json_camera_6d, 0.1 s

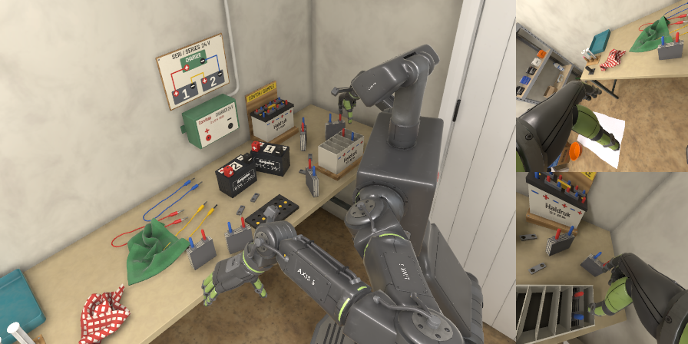R 372 -239 1618, 11 79 60, -24 -57 79, 49, tips 15 3 125, 15 91 126, 6 43 74, -10 40 66, -22 39 59. L -47 272 859, 11 79 61, 99 -1 -16, 96, tips 15 12 123, 21 -106 124, 4 -106 125, -13 -107 122, -28 -104 102. Base. Camera 1040, -10 -78 -61
{"right": {"position": [0.372, -0.239, 1.618], "rotation": [-0.965, 0.227, -0.128, -0.238, -0.570, 0.787], "gripper": 0.049, "thumb": [0.015, 0.003, 0.125], "index": [0.015, 0.091, 0.126], "middle": [0.006, 0.043, 0.074], "ring": [-0.010, 0.040, 0.066], "little": [-0.022, 0.039, 0.059]}, "left": {"position": [-0.047, 0.272, 0.859], "rotation": [0.123, -0.615, 0.779, 0.987, -0.010, -0.163], "gripper": 0.096, "thumb": [0.015, 0.012, 0.123], "index": [0.021, -0.106, 0.124], "middle": [0.004, -0.106, 0.125], "ring": [-0.013, -0.107, 0.122], "little": [-0.028, -0.104, 0.102]}, "base": [0.000, 0.000, 0.000]}

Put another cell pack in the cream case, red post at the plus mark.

{"right": {"position": [0.368, -0.251, 1.639], "rotation": [-0.992, 0.048, 0.116, 0.063, -0.615, 0.786], "gripper": 0.049, "thumb": [0.015, 0.003, 0.125], "index": [0.015, 0.091, 0.126], "middle": [0.006, 0.043, 0.074], "ring": [-0.010, 0.040, 0.066], "little": [-0.022, 0.039, 0.059]}, "left": {"position": [-0.048, 0.272, 0.859], "rotation": [0.123, -0.614, 0.780, 0.986, -0.011, -0.164], "gripper": 0.096, "thumb": [0.015, 0.012, 0.123], "index": [0.021, -0.106, 0.124], "middle": [0.004, -0.106, 0.125], "ring": [-0.013, -0.107, 0.122], "little": [-0.028, -0.104, 0.102]}, "base": [0.000, 0.000, 0.000]}
